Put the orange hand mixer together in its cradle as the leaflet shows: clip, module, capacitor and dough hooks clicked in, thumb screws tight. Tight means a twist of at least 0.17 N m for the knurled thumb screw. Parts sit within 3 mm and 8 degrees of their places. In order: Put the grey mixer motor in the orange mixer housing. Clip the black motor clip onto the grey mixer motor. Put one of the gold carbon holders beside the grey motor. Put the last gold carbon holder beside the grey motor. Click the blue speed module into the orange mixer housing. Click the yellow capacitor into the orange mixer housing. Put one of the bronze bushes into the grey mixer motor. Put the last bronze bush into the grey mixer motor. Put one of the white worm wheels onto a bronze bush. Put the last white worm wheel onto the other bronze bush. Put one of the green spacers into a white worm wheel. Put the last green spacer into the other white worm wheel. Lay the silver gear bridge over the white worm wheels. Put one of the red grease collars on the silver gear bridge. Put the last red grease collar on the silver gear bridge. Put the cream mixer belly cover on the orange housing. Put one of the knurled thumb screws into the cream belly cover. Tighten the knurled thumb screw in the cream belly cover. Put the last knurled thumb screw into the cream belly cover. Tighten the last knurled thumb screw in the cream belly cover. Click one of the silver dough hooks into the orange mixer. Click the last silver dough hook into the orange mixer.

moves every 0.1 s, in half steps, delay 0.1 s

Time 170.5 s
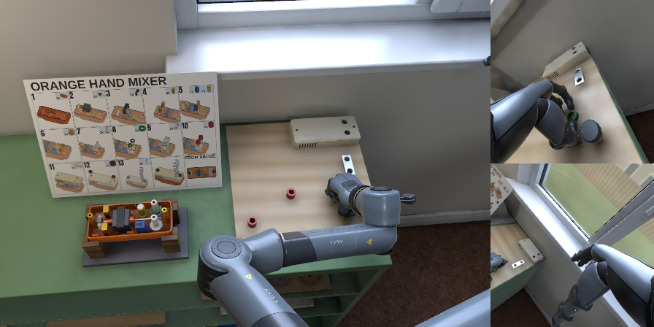C558 R629650394500600501460499592096t517487622i529606623m506607625r482607621e698663346 L569751381499600502537502407010t517472608i526435609m506456574r487460567e496693318

Lt500496499m500500497r500500497
Lt500497500m500500497r500500497
Lt500499501i500501501m500500497r500500497
Lt500499500m500500497r500500497
L499498498i500502500m500500497
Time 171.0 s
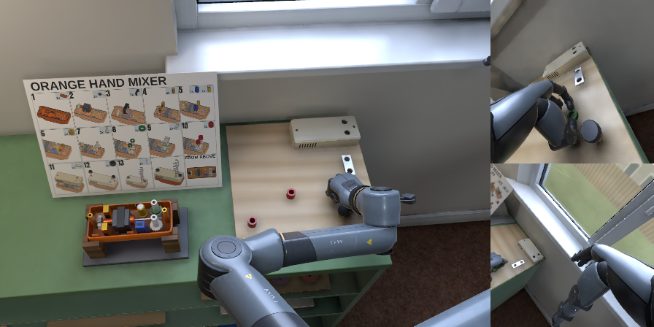C558 R629650394500600501460499592096t517487622i529606623m506607625r482607621e698663346 L569751381499600502537502407007t518470607i525437608m506456569r487460562e496693318

L499484498500498500500r500499498
L499466498500494500500t500498500r500499499
L499456498500480500500r500499500
L496454495499468498500
L495456494499462498500i500502499m500500501
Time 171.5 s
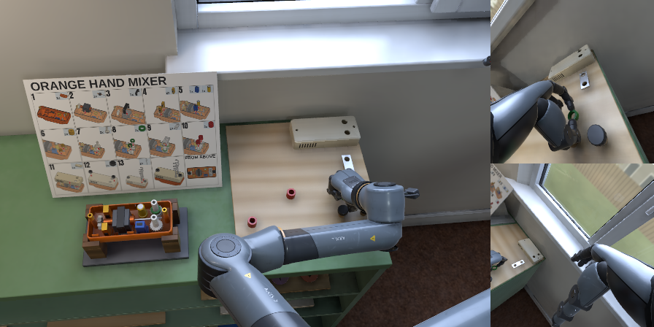C558 R629650394500600501460499592096t517487622i529606623m506607625r482607621e698663346 L569745381499600502543503410007t518470607i525437608m506456567r487459559e497692318

L491458492497462500500t501497499i500503499e519494515
L487458488497462500500m500500499r500499499e514474519
L484460485499462498500t501496499i500504499m500499498r500499498e506458519
L481462482499462498500t501495498m500500497e502450517
L476466479497460500500i500505498m500499498r500500498e498450513
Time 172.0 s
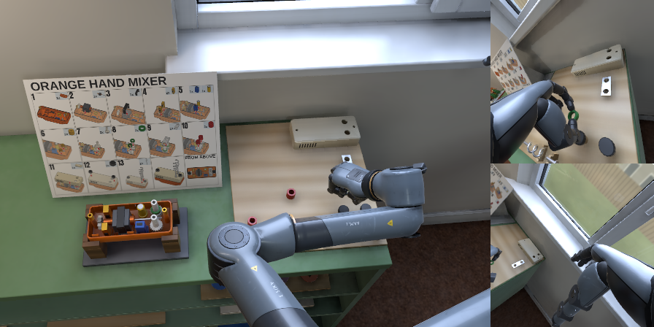C558 R629650394500600501460499592096t517487622i529606623m506607625r482607621e698663346 L566733378501600501572500430006t518469607i525438608m506456566r487458559e500688323

L473468476497460500500e494450508
L471472473499462498500t500494498i499506497e487440503
L468474470499462498500m500500499e484428500
L465474469497460497500r500499500e485430498
L464474468497460497500e484442490
